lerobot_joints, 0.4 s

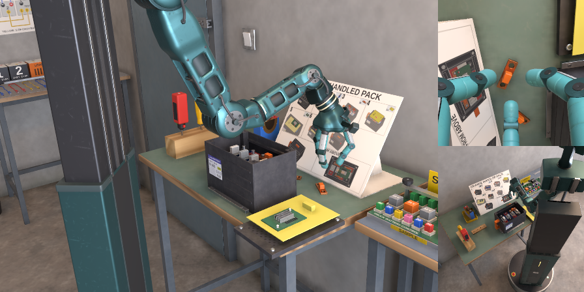R joints -39 17 92 -21 -78 -146, 445 250 109, -4 -1 -100, -100 -6 4, 39, tips 0 -28 153, 24 14 152, -24 14 152. Torso joints 822. Base. Camera 350 -1003 630, -16 92 -35, 99 14 -7
{"j1.pos": -39.2, "j2.pos": 17.1, "j3.pos": 91.9, "j4.pos": -21.5, "j5.pos": -78.1, "j6.pos": -146.1, "grip.pos": 26, "thumb_x.pos": 0.0, "thumb_y.pos": -27.7, "thumb_z.pos": 152.5, "index_x.pos": 23.8, "index_y.pos": 13.8, "index_z.pos": 152.4, "middle_x.pos": -24.2, "middle_y.pos": 14.0, "middle_z.pos": 152.4, "t1.pos": 822.1, "forward.pos": 0.0, "left.pos": 0.0, "turn_left.pos": 0.0}

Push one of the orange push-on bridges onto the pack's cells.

{"j1.pos": -44.0, "j2.pos": 16.4, "j3.pos": 83.3, "j4.pos": -20.5, "j5.pos": -69.8, "j6.pos": -144.7, "grip.pos": 26, "thumb_x.pos": 0.0, "thumb_y.pos": -27.8, "thumb_z.pos": 152.5, "index_x.pos": 24.2, "index_y.pos": 13.9, "index_z.pos": 152.2, "middle_x.pos": -24.1, "middle_y.pos": 14.3, "middle_z.pos": 152.4, "t1.pos": 822.2, "forward.pos": 0.0, "left.pos": 0.0, "turn_left.pos": 0.0}
